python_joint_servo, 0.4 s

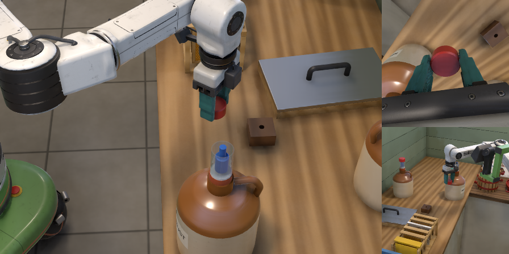R joints 32 101 -90 114 100 -86 81, 809 148 217, 0 0 -100, 0 100 0, 45. Torso joints 429. Camera 1237 -639 1115, -36 58 -73, 84 54 1
arm.servo_j([0.560, 1.760, -1.570, 1.987, 1.744, -1.495, 1.419])
arm.gripper.move(0.045)
torso.move(0.429)

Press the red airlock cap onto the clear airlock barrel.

arm.servo_j([0.629, 1.844, -1.451, 1.834, 1.866, -1.615, 1.228])
arm.gripper.move(0.035)
